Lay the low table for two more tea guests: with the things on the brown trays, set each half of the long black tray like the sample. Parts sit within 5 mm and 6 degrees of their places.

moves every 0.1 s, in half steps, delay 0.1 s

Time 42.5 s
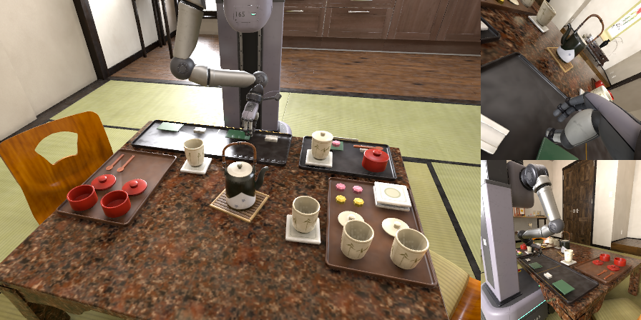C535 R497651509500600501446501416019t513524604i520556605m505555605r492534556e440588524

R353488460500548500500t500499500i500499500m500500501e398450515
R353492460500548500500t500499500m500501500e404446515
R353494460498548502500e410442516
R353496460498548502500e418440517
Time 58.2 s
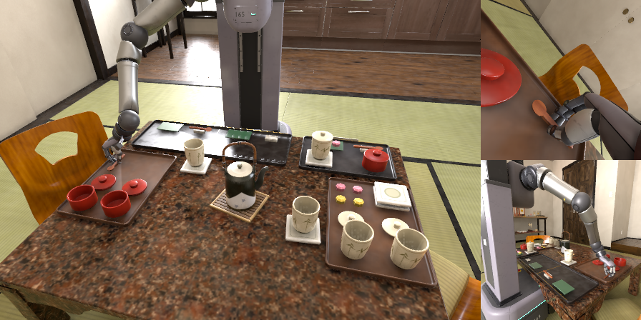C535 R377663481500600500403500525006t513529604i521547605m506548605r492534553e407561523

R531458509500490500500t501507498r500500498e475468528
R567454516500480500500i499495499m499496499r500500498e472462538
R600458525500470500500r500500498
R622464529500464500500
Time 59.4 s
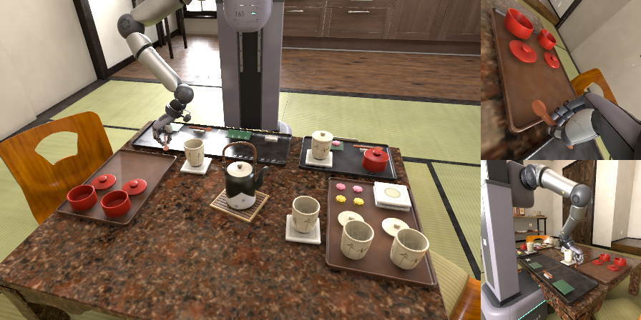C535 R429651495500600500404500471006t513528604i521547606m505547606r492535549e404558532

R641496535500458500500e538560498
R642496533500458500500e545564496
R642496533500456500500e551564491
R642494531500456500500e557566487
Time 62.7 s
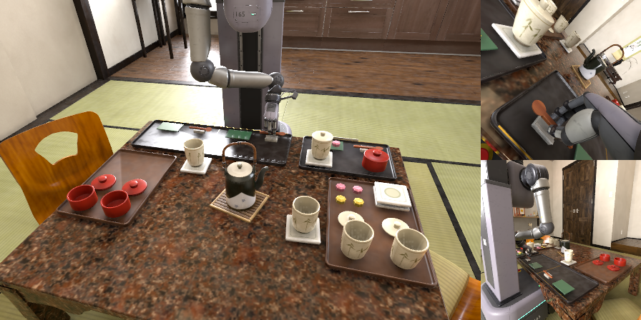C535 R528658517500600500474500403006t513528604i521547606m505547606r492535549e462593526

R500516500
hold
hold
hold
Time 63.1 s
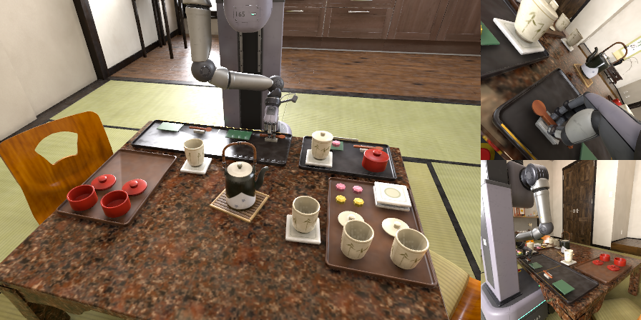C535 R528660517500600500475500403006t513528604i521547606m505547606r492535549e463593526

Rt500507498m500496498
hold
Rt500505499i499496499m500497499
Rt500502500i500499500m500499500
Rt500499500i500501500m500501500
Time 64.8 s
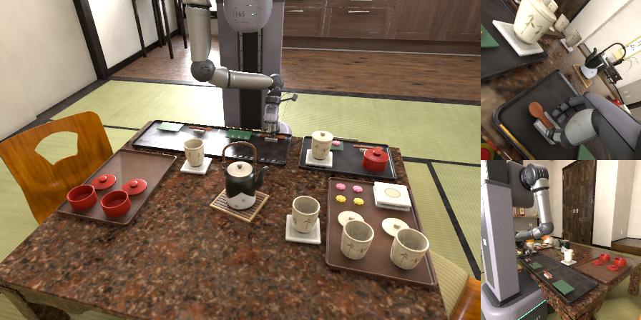C535 R528657517500600500474500403019t513523605i521555606m505554606r492534555e462593525

hold
hold
hold
R487486491500502500500t500497500i499503500m500503500
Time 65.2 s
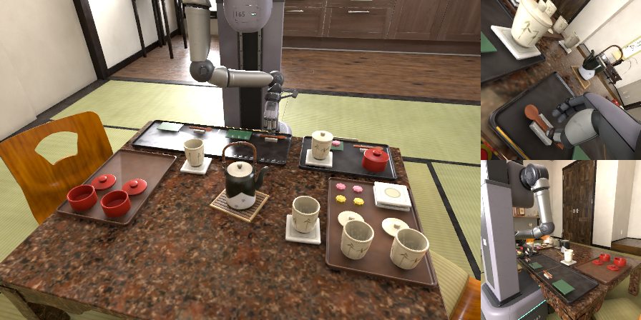C535 R528655517500600500475500403019t513523605i521555606m505554606r492534555e461593525

R468474481t500489500i499511500m500512500e461494492
R439460464500504500500t500481500i500519500m500519500e431488482
R416454450t500476500i500524499m500523500e408478475
R399452439500504500500t500478499i500523498m500524499e392468468
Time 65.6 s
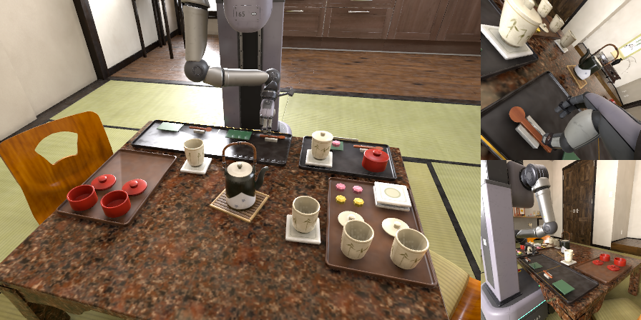C535 R520650512500600500473500404055t512506605i520574606m505573606r492534555e453592522

R388454431500506500500t500484498i500515498e386458469
R382456429e384448473
R380458429500508500500t500496499e385440479
R380460429500508500500i500501500e389432486
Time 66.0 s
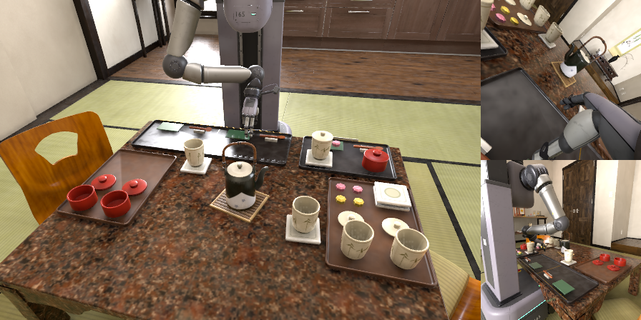C535 R502643501500600501470501405081t512490603i520589604m505589605r492534555e434584517

R380462427500508500500e394426494
R378464429498510502500
R378468429498510502500
R378470429500512500500
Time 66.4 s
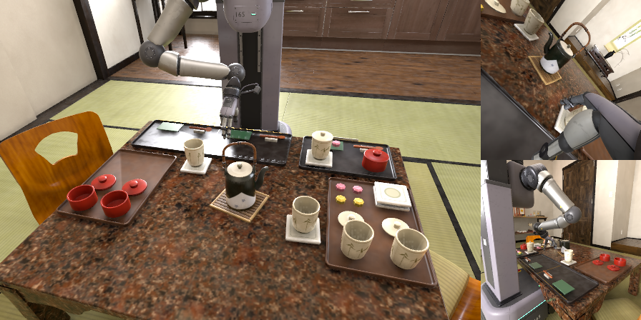C535 R482637489500600500466500406081t512489603i520589604m505589605r492534555e418572517

R378474429500512500500
R376476428500512500500e433416526
R376478428500514500500e441420531
R374480430500514500500e451426532
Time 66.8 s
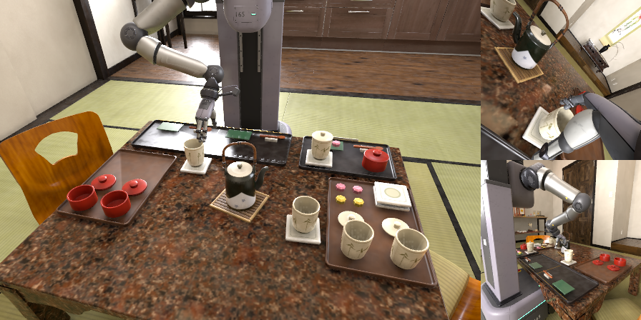C535 R460633476500600501458501409081t512489603i520589604m505589605r492534555e406558520

R374482430500514500500
R372484430498514502500
R374486430498514502500
R372488430500514502500
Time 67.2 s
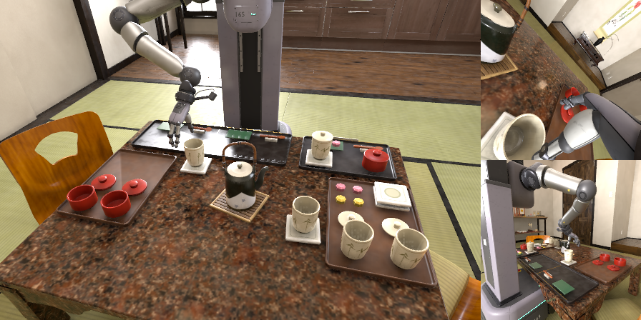C535 R443631466500600500453500412081t512489603i520589604m505589605r492534555e400548524

R372490430500514500500
R372490430500516500500
R374490430498514500500
R374490430498514500500e498490498
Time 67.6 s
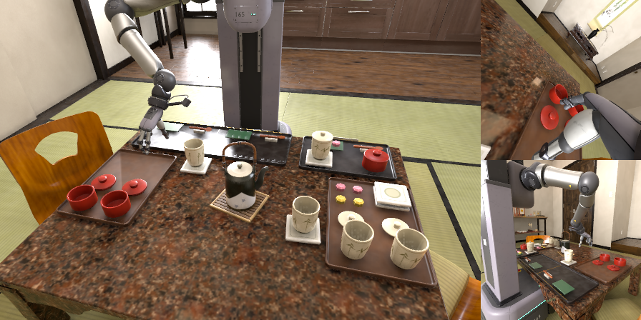C535 R422630455500600501446501416081t512489603i520589604m505589605r492534555e398542525

R374490430500514500500
R374490430500514500500
R374490430500514502500
R372490430498514502500
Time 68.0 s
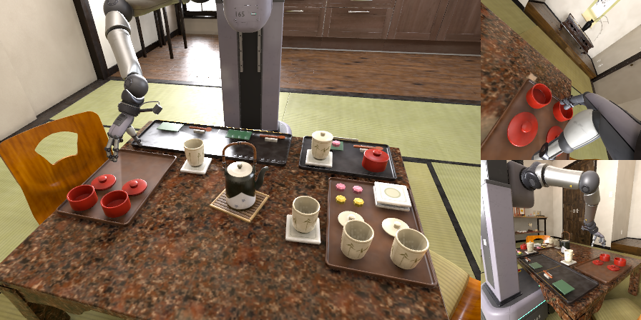C535 R399629442500600501439501421081t512489603i520589604m505589605r492534555e399542522

R374490432498514502500
R376492432498514500500e523520448
R381492435500514500500e530526438
R399492444500512502500
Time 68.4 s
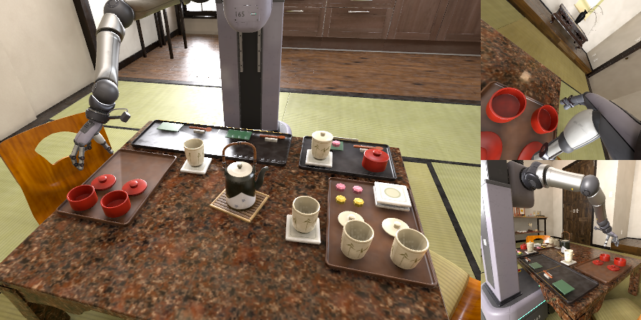C535 R382628433501600501434501425081t512489603i520589604m505589605r492534555e402544514

R420492456500510502500
R446492471
R467494483498504502500
hold
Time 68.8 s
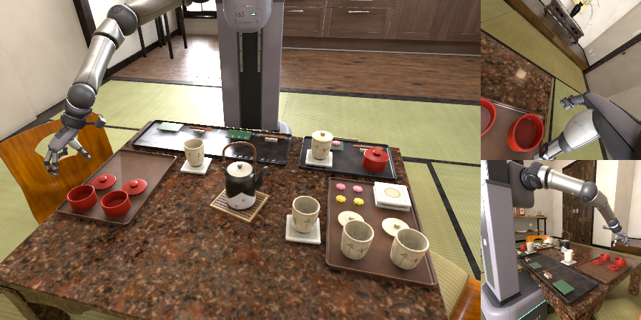C535 R371627427500600500430501428081t512489603i520589604m505589605r492534555e406547507

hold
hold
hold
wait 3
R502498502
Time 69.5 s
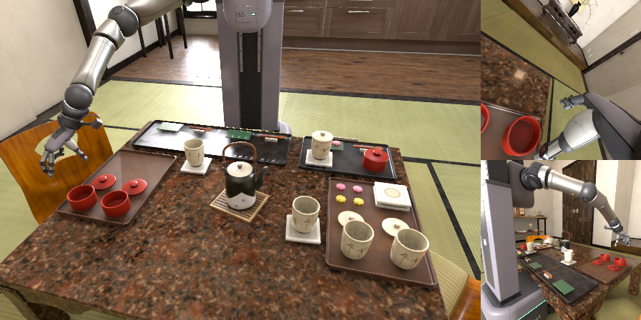C535 R371627426500600500430500429081t512489603i520589604m505589605r492534555e406547506

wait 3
R502498500
R502506500e502510500
R502522500e502526500
R502542500e502542498
R502558500e504556496
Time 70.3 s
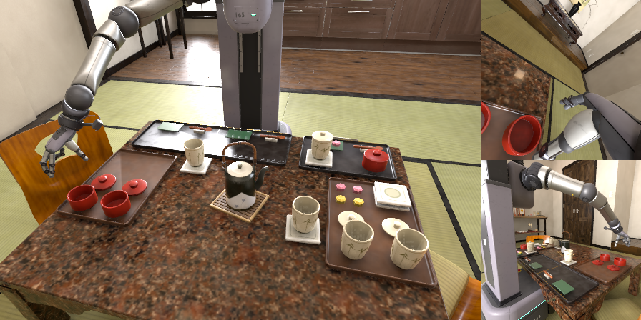C535 R371629426500600500430500429081t512489603i520589604m505589605r492534555e407550506

R502564500e505562494
R502560500e504560496
R500554502e502556498
R500548502e500552500
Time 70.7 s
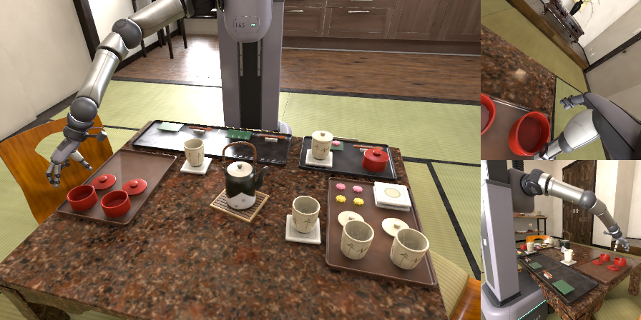C535 R371639426500600500430500428081t512489603i520589604m505589605r492534555e407559506

R500546502e500550500
R502536500e496544504
R502522500e493530505
hold
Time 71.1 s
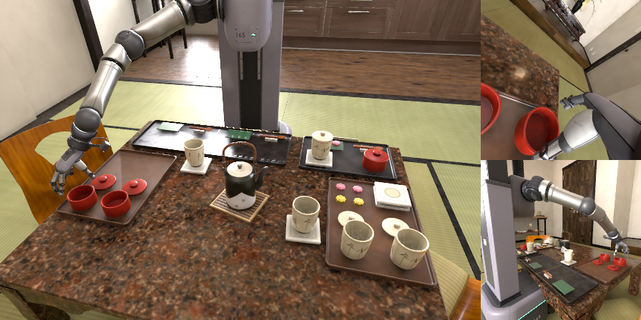C535 R371647426500600500430500429081t512489603i520589604m505589605r492534555e407567506

hold
hold
hold
R500512502
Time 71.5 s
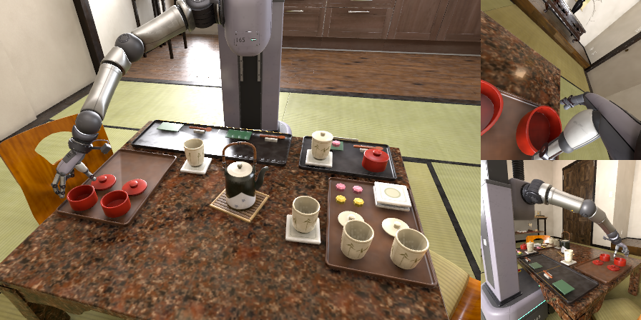C535 R371647426500600500430500429081t512489603i520589604m505589605r492534555e406567507

R500526502
R502536502
R500538502
R502530500
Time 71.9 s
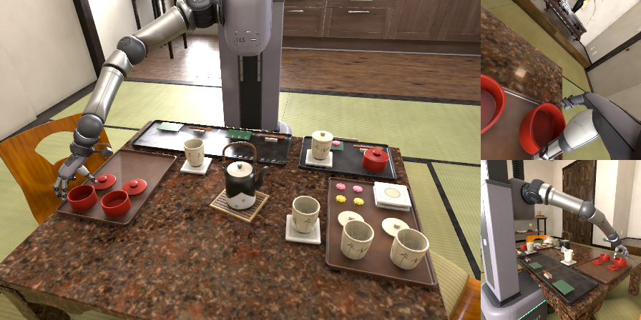C535 R371652427500600500430500428081t512489603i520589604m505589605r492534555e409570505

R500522502
hold
hold
hold
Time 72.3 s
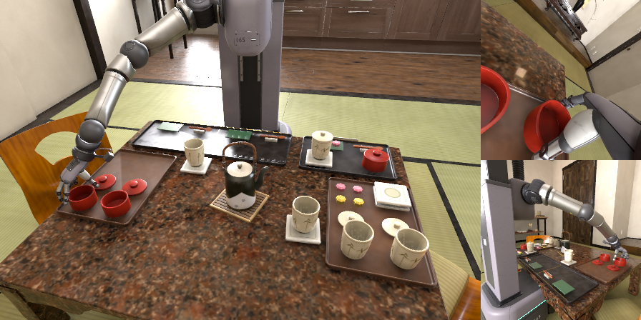C535 R371655427500600500430500429081t512489603i520589604m505589605r492534555e410572503

hold
R502498500t500504501i500496501m500495500
Rt500505501i500495501
Ri500494501m500494500
Rt500507500i500495500m500494500
Rt500501500i499500500m500494500
